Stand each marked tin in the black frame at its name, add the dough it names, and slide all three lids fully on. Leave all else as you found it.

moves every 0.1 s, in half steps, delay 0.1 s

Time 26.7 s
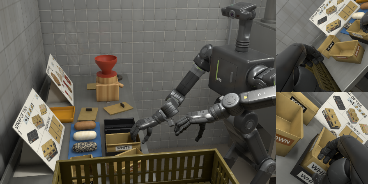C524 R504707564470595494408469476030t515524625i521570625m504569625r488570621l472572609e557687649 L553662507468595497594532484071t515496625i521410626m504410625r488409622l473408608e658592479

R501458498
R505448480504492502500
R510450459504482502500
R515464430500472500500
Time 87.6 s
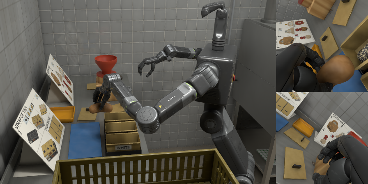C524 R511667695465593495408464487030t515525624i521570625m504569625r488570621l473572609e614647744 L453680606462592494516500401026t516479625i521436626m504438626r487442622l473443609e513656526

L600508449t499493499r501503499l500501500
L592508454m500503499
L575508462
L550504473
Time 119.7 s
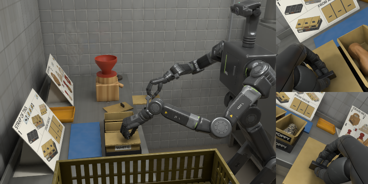C524 R523691663470593477405468494006t515537624i521558625m504558625r488553621l473555610e603669742 L489698565484597517598513515007t515468625i521447624m505446625r488449622l472448609e594673538

R519504405 L499496497t500501500i501499500m500498499r500498500l500498500
R522504391 L499482497t500501500i500498500m500497500r500497500l500497500
R525504384497498501500e467554401 L501460498497500501500t500501499i500497500m500497500r500497500l500497500
R525504384e470546398 L503430499t501503500i500492501m500493501r500493500l500494500
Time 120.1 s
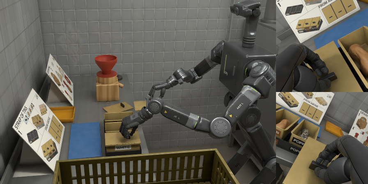C524 R527692644470592477406468493006t515537624i521558625m504559625r488553621l473555610e598680727 L489696565484597517598513516012t514472625i521446624m504444624r488447622l472445609e594672538

R526504386e475538396 L504410500496502498500t501503500i500490501m500492501r500489500l500489500
R527504385498498504500e480532391 L504398502t500501500r500489500l500491500
R525504388e484526396 L502400501498502499500t500499499l500492500
R523504394e488520402 L504416502496502505500t500498500i500498500
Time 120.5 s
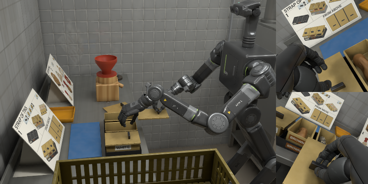C524 R531694619469592475406466492006t515537624i521558625m504558625r488553621l473555610e592688706 L489678565484598515598514514023t515474625i521436625m504436625r488436621l472435609e590666537

R520502410497498501500e492510417 L504442500492500512500m500499500l501498500
R515502434e496506441 L504480500499496511500
R512500459e499502464 L504508502509496504500
R506498483 L502514501
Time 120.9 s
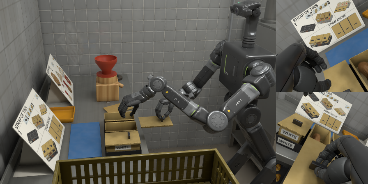C524 R535695602469592474406466492006t515537624i521558625m504559625r488553621l473555610e590691689 L489669564478597513597520515022t515472625i521435625m504435625r487434621l473432609e588663535

hold
hold
hold
Rt502512496i499491497m500495498
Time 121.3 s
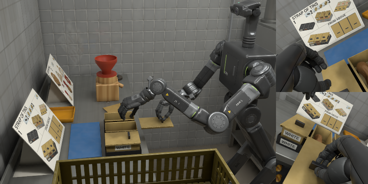C524 R535695601469591474406466492006t515537624i521558625m504559625r488553621l473555610e590691686 L489671564479596516597519516022t515472625i521435625m504435625r487434621l473432609e589664535

hold
R503496503 L503498503
L502498505
hold
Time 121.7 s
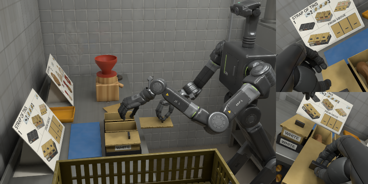C524 R535695601469591474406466492006t516537624i521558625m504558625r488553621l473555610e590691687 L489671564479596516597519516022t515472625i521435625m504435625r487434621l473432609e589664535

L503496503
hold
hold
R489506499500498500500
R474514499502494501500
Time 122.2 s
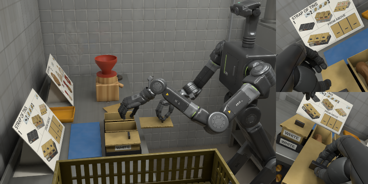C524 R535695601469591474406466492006t516537624i521558625m504558625r488553621l473555610e590691687 L489671565479596516597519516022t515472625i521435625m504435625r487434621l473432609e589664535

R468512498 L501498503
R470504499500498500500
R478504499
R482508501499500502500
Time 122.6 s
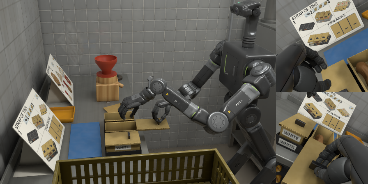C524 R529697600470592474406466489006t516537624i521558625m504558625r488553621l473555610e588690687 L489671565479596516597519516022t515472625i521435625m504435625r487434621l473432609e589664536

R477508498
R466502497500500504500
R453498496
R443496494e469480490
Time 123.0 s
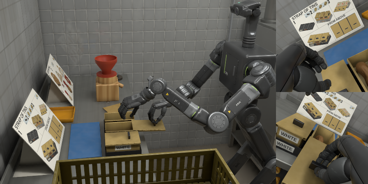C524 R523699600469591474407465489006t516537624i521558625m504558625r488553621l473555610e587689686 L489671565479596516597519516022t515472625i521435625m504435625r487434621l473432609e589664536

R434496494
R432496495499500502500 L502496501502500501500
R430498494
R431500492
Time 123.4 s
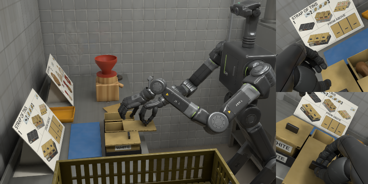C524 R510699598468591474407465489006t516537624i521558625m504558625r488553621l473555610e581685684 L489671565478596516597519516022t515472625i521435625m504435625r487434621l473432609e589664535

R431500492
R430500494e469468477
R439502494t500511496
R449502496
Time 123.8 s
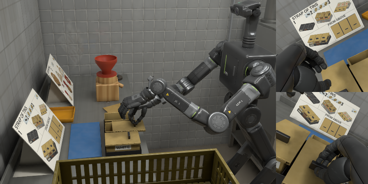C524 R495699596468591474407464489006t516537624i521558625m504558625r488553621l473555610e575679678 L489670565478596516597519516022t515472625i521435625m504435625r487434621l473432609e589664535

R461502498499500502500 L503498503
R471502500
R486502502
hold
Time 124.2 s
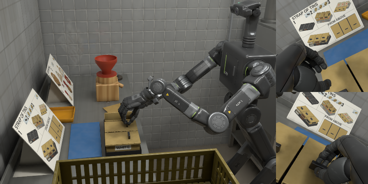C524 R487699595468591473407464489006t516536624i521557625m504557625r488553621l473555610e571674675 L489671565478596516597519516022t515472625i521435625m504435625r487434621l473432609e589664535

Rt501514496i499494498m500499500
R497502503
Rt500510497i500495498
Rt500503499i500498499m500499499
Rt500499500i501500500m500500499r500501500
Rt500499500i500502500m500501500r500502500l500502500
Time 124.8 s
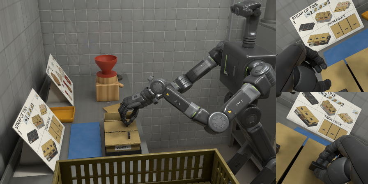C524 R486699595468591473407464489007t515534624i521557625m504556625r488553621l473555610e571674675 L489670565478596516597519516022t515472625i521435625m504435625r487434621l473432609e589664536

Rt500499500i500503500m500503500r500503500l500503500
R499502502t500499499i500504500m500504500r500503500l500504500
Rt500496499i500506500m500507500r500507500l500507500
Rt500496500r500509500l500509500
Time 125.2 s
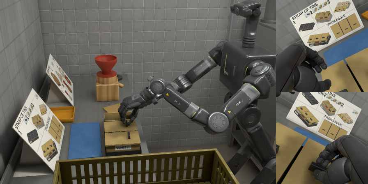C524 R486699595468591473407464489013t516531624i521559625m504559624r488556621l473558610e571674674 L489670565478596516597519516022t515472625i521435625m504435625r487434621l473432609e589664535

Rt499496501i500504501m500505501r500509500
Rt499496501l500505500
Rt499496501
hold
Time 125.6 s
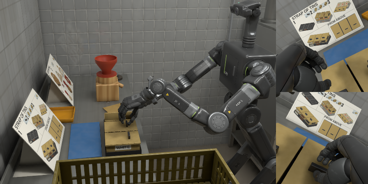C524 R485699595468591473407464489020t516529624i521565626m504565625r488565621l473567610e571674674 L489671565478596516597519516022t515472625i521435625m504435625r487434621l473432609e589664535

R504498502t499496501
R504482502
R504462506t499496501
R500440529502498501500t499500500
R498432556504496500500t500502500
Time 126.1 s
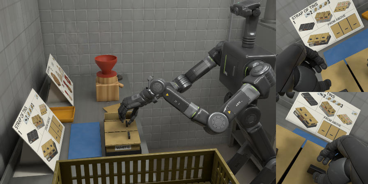C524 R485695595468591473407464489024t515526625i521565626m504565625r488566621l473568610e570673675 L489671565478596516597519516022t515472625i521435625m504435625r487434621l473432609e589664535

R494444585507494499500e481478575
R492464602507492499500t501502500e488480587 Le500494496
R490490612509492500500e501488593
R491506615507492499500
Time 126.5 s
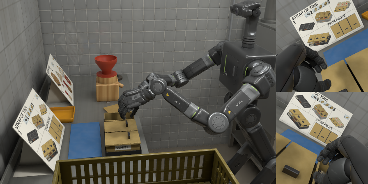C524 R484685610469592476408465484022t515528625i521565626m504565625r488566621l473568610e567670688 L489671565478596516597519516022t515472625i521435625m504435625r487434621l473432609e589664535

R491518615507490499500
R490518612504488500500
R490520612504486500500
R492524613503486499500
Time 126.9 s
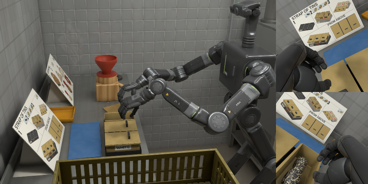C524 R482688637471593479410466474022t515528625i521565626m504565625r488566621l473568610e572668712 L489671565478596516597519516022t515472625i521435625m504435625r487434621l473432609e589664535

R490524612502486501500e525470580
R490528612502486501500
R491530610503486499500
R492536609503486499500
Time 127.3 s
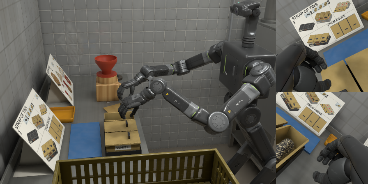C524 R480693657472594478412466466022t515528625i521565626m504565625r488566621l473568610e576663724 L489670565478596516597519516022t515472625i521435625m504435625r487434621l473432609e589664535

R491536606504488502500
R492540604505488503500
R494542594507490503500
R495542582509490504500
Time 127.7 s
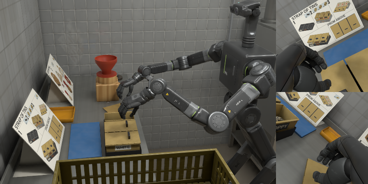C524 R477701679474594478416467457022t515528625i521565626m504565625r488566621l473568610e581658733 L489671565478596516597519516022t515472625i521435625m504435625r487434621l473432609e589664535

R497532558509492504500
R498522537508494506500
R501510516
hold
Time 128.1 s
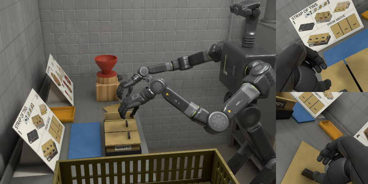C524 R476709694472594482420467450022t515528625i521565626m504565625r488566621l473568610e583660734 L489671565478596516597519516022t515472625i521435625m504435625r487434621l473432609e589664535

hold
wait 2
R502496496
R503494495
hold
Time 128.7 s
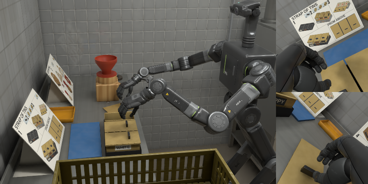C524 R476709694472594482420467450022t515528625i521565626m504565625r488566621l473568610e583660734 L489671565478596516597519516022t515472625i521435625m504435625r487434621l473432609e589664535

R502496496
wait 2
R497508497501498498500
R494520493501496498500
R494534493502496501500
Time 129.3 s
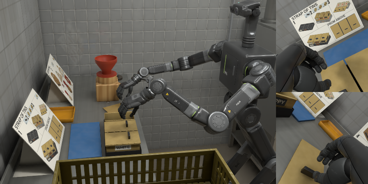C524 R476710693472594482420467450022t515528625i521565626m504565625r488566621l473568610e582660733 L489670565478596516597519516022t515472625i521435625m504435625r487434621l473432609e589664535

R496542494502496501500
R500536496
R502524496
R503510499
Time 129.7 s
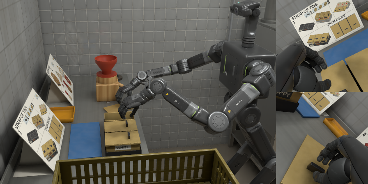C524 R475718692473595482421468447022t515528625i521565626m504565625r488566621l473568610e580664728 L489671565478596516597519516022t515472625i521435625m504435625r487434621l473432609e589664535

hold
hold
hold
Rt500502500i500496500m500497500r500498500l500497500
Rt500505500i500494500m500495500r500496500l500495500
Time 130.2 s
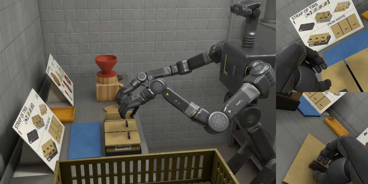C524 R475719692473595482421468447021t515529624i521565626m504565625r488566621l473568610e580665727 L489671565478596516597519516022t515472625i521435625m504435625r487434621l473432609e589664535

Ri500494500m500495500r500496500l500495500
Rt500504500i500493500m500495500r500496500l500494500
R503498499t500504500i500493500m500495500r500496500l500494500
Rt499504500i500496499m500495500r500496500l500494500
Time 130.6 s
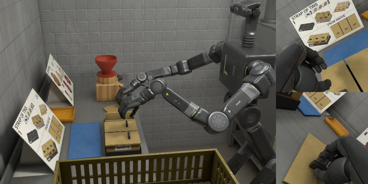C524 R475719692473595482421468447010t516534624i521559626m504560625r488562621l473562610e580665727 L489671565478596516597519516022t515472625i521435625m504435625r487434621l473432609e589664535

Rt500499500i500499499m500497500r500496500l500494499
Rt500505498i500494498m500499499r500491500l500494499
Rt501511496i500490497m500498498
Rt501515495i499488497m500497498
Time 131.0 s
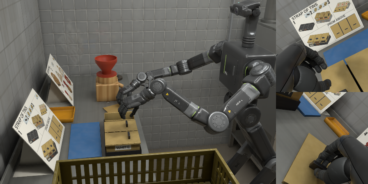C524 R475719692473595482421468447008t515534625i521557626m504558626r487556622l473555609e580665727 L489670565478596516597519516022t515472625i521435625m504435625r487434621l473432609e589664535

Ri499489496m500496498
hold
R503494499
R503476499
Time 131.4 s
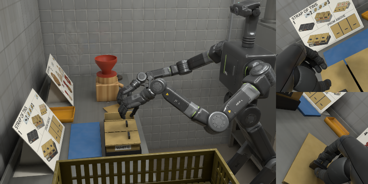C524 R475719692473595482421468447006t515536624i521556626m504558625r488550621l473552609e580665727 L489671565478596516597519516022t515472625i521435625m504435625r487434621l473432609e589664535

R503454497
R513426486499502502500
R527412471e513456548
R544412452500502500500e517456550
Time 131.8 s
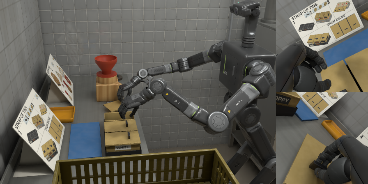C524 R476710691473595483421468448006t515536624i521556626m504558625r488550621l473552609e581662731 L489671565478596516597519516022t515472625i521435625m504435625r487434621l473432609e589664535

R557422438500504500500
R569440426499504502500
R574454420499504502500
R579468415500506500500
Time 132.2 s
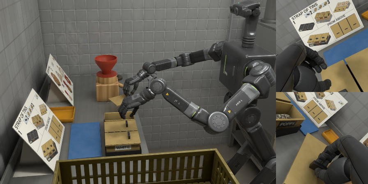C524 R490695676471594484420467450006t515536624i521556626m504558625r488550621l473552609e587655741 L489670565478596516597519516022t515472625i521435625m504435625r487434621l473432609e589664535

R579474415498512499500
R581482414498520499500
R581486416498526499500t503514495
R581488414501532498500
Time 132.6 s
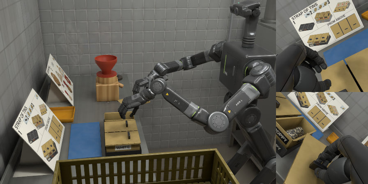C524 R504692661470594487415467458006t515536624i521556626m504558625r488550621l473552609e589661739 L489671565478596516597519516022t515472625i521435625m504435625r487434621l473432609e589664535

R579490415501534498500
R580494413498534499500
R581498416498532499500
R576506421500524500500
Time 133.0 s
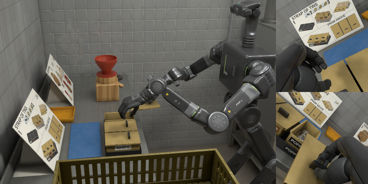C524 R520690644468595493408467480006t515536624i521556626m504558625r488550621l473552609e588675725 L489671565478596516597519516022t515472625i521435625m504435625r487434621l473432609e589664535

R570516429500516500500
R553520447
R536516466
R516508485503498499500e499502488
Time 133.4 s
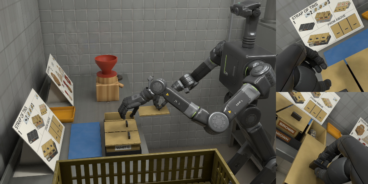C524 R532693631467594495406467490006t515536624i521556626m504558625r488550621l473552609e588685709 L489671565478596516597519516022t515472625i521435625m504435625r487434621l473432609e589664535

R506500496e496496500
hold
hold
R502498501
